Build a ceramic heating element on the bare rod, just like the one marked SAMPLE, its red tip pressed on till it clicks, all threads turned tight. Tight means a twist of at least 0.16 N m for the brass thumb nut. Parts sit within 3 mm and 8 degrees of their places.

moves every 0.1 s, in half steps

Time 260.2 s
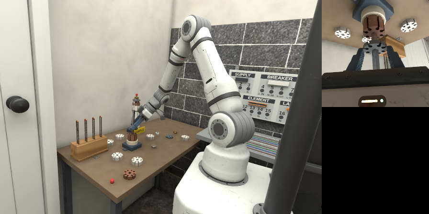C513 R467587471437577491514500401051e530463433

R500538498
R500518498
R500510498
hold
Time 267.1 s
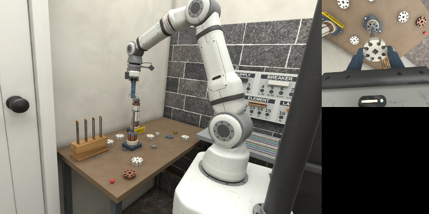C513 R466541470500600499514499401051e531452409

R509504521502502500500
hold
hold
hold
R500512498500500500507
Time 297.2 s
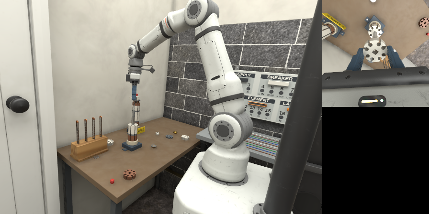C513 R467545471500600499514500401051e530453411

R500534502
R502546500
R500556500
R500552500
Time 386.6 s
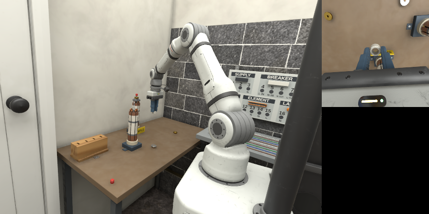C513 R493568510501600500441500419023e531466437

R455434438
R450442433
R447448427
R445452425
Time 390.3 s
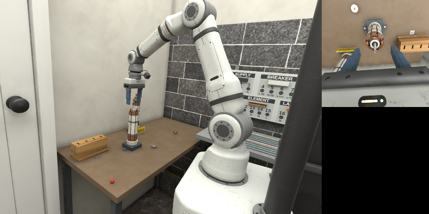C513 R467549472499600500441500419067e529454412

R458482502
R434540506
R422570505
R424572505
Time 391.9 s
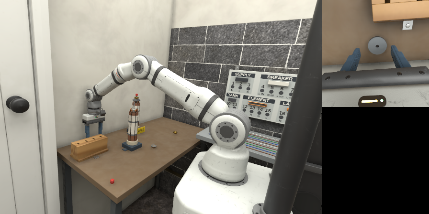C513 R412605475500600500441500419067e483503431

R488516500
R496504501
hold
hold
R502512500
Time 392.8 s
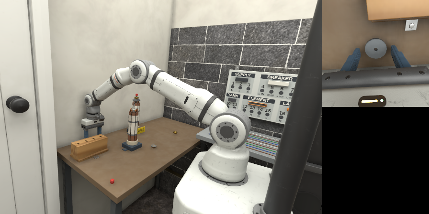C513 R412611475500600500441500419067e481508431

R500512500
R500506500
hold
hold
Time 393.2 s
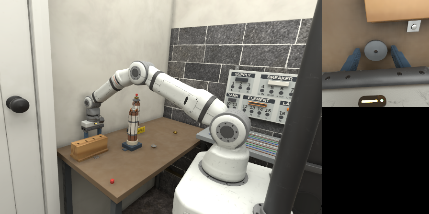C513 R412613475500600501441500419067e481509431

hold
R500500500500500500475
hold
hold
hold
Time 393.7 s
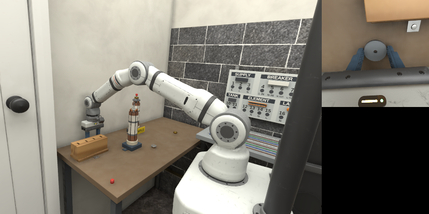C513 R412613475500600501441500419051e481509431

hold
hold
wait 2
R500482500
R502462500
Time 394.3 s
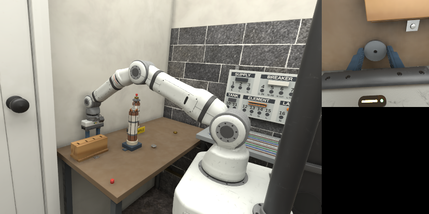C513 R412611475500600501441500419050e481508431

R510432499
R518410499
R526400498
R534400497
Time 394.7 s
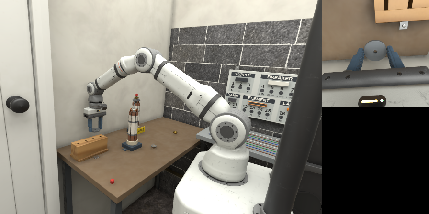C513 R416592474499600501441500419050e486496429

R542404498
R550406497
R558412496
R564416497
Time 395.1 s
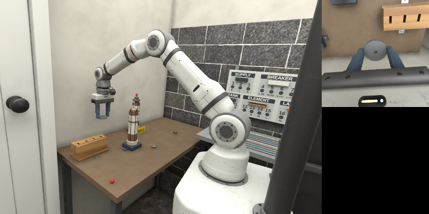C513 R427572474499600501441500419050e497480425

R570422496
R576426495
R580432496
R582434496
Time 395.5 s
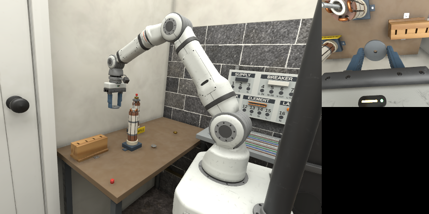C513 R444557473499600501441500419050e511466420

R582438496
R578440495498502498500
R560454497
R538472499
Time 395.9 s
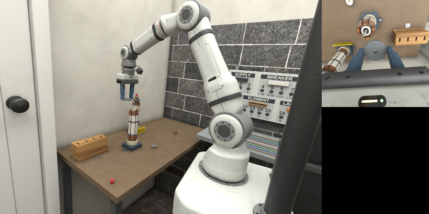C513 R459545472499600500441500420050e524456414

R518488499
hold
hold
hold
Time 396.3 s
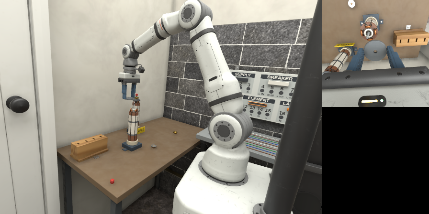C513 R460545472500600500441500420050e526455413

R512500498
R524502499
R532502497
R534504497502500500500
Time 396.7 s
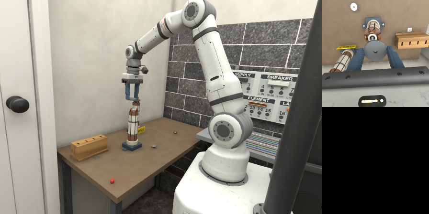C513 R465545471500600500441500420050e528454412

R524506499
R510506499
R502510500
R500510500
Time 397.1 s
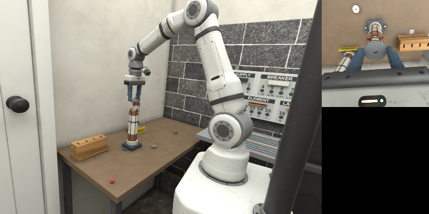C513 R468547471500600501441501419050e530453411

R500508500
R500506500
hold
hold
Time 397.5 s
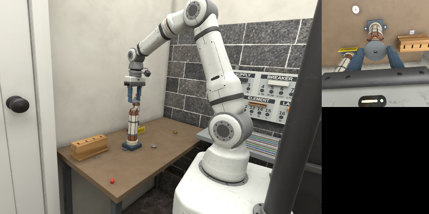C513 R468548471500600500441501420050e530453411

hold
R498514502
R498528502
R498536502
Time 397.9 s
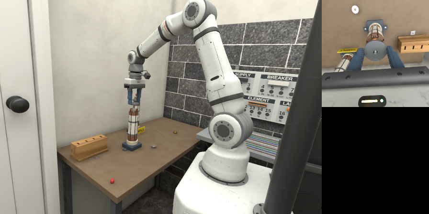C513 R468552471500600500441501419050e529454412

R498534502
R498524502
R498516502
R498510502
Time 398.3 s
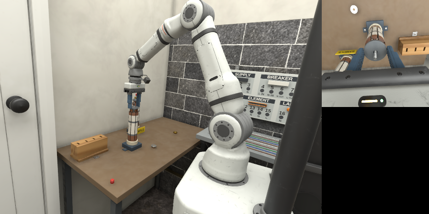C513 R468557471500600500441500419050e527455414

R498508502
hold
hold
R498500502500500500510
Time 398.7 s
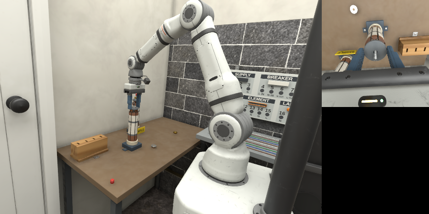C513 R468557471500600500441500419050e527455414

hold
R498498502
R498494502
R500484500
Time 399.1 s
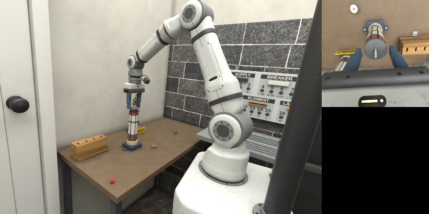C513 R467556472500600500441500419060e527455414

R502470498
R509450495
R519442489
R538486480
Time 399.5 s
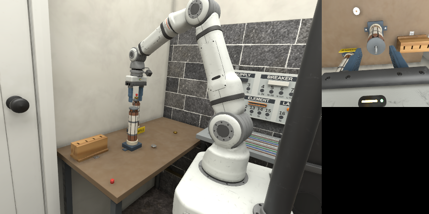C513 R470547470500600501441501419060e531453410

R555542472
R563574473
R561578477
R557582486
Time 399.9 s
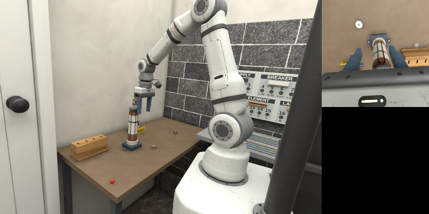C513 R483562464500600500441500419060e536451408

R552586495
R545590506500500500500
R538592515
R531592522
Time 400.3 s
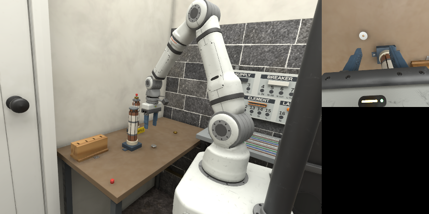C513 R493582466500600500441500419060e533454416

R526592529
R523590533
R519584536
R512562529
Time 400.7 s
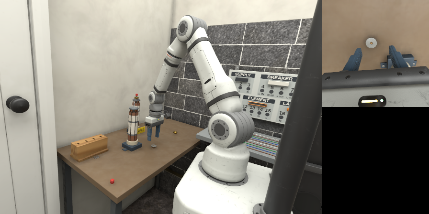C513 R497601473500600500441500419060e526463430

R509540519
R505518507
hold
hold
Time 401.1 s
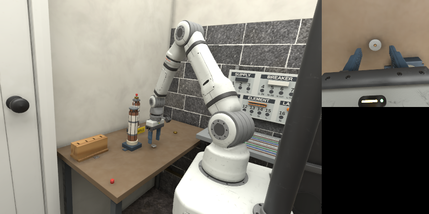C513 R498605475500600500441500419060e525467435

hold
R500500500
R500506500500500500487
R502516500
R504524499
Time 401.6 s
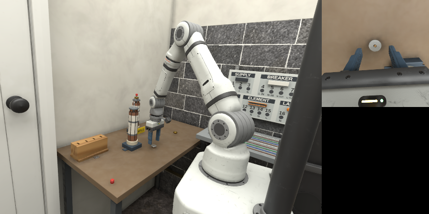C513 R498607475500600500441500419054e524467435

R504528499
R502524500
R500516500
R500508500
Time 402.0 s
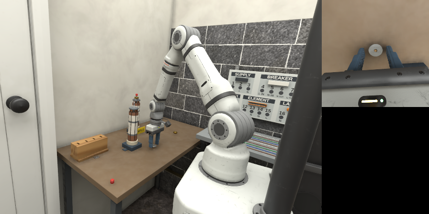C513 R499612475500600500441500419047e523470438

hold
R500500500
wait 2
R500500500500500500475
hold
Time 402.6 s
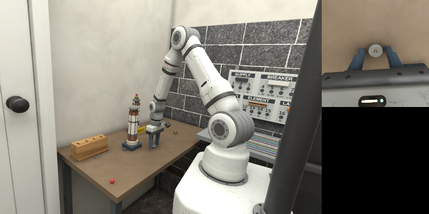C513 R499612475500600500441500419044e522471439

hold
hold
hold
hold
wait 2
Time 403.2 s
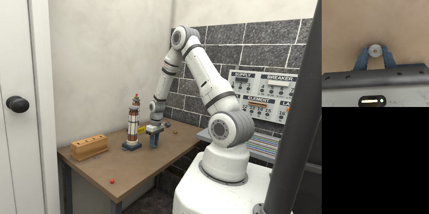C513 R499612475500600500441500419031e522471439

R500484500
R500466498
R497438496
R493416497
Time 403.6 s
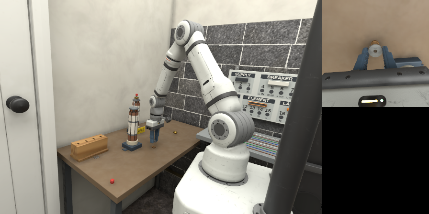C513 R498602474500600500441500419031e525466434

R487406496
R483404494
R478404491498500500500
R474404490
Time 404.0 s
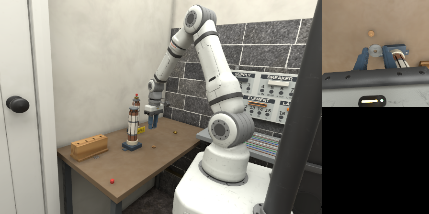C513 R495584473500600500441500419031e532457422

R470406488
R466408489
R462410487
R457412484
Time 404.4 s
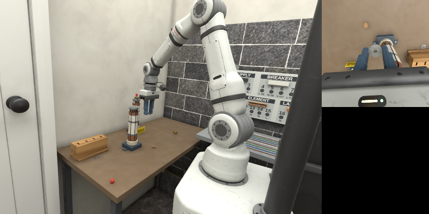C513 R486561470500600500441500420031e536452411

R455416482
R457424484
R466444489
R477462491
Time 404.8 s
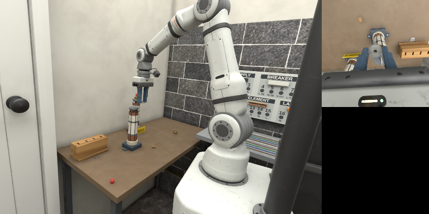C513 R478547467500600500441500419031e537450406

R489482495
hold
hold
hold
hold
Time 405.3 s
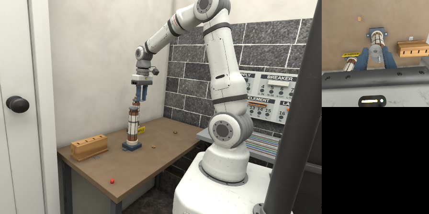C513 R477545467500600500441500420031e537450406

R487500506
R472502514
R460504520
R458504520
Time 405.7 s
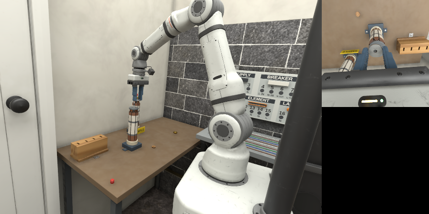C513 R471546470500600500441500420031e533451409

R470504514
R483506509
R494508503
R498510500
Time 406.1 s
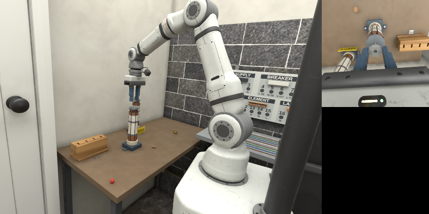C513 R468548471500600500441500420031e530453411

R500510500
R500506500
hold
hold
